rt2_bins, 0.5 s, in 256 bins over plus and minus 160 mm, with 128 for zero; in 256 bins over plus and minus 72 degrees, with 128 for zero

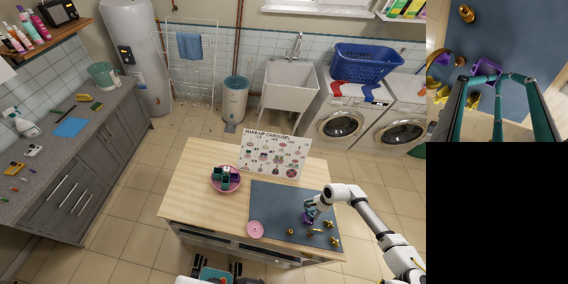R 476 -466 56, 1 0 -100, 99 -12 1, 0, tips 0 -4 198, 4 5 198, -3 6 197. Base. Camera 54 2 1111, 61 12 -78, 19 -98 -1

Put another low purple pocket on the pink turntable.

0 165 197 165 128 128 132 147 128 128 128 128 128 128 128 128 128 128 128 128
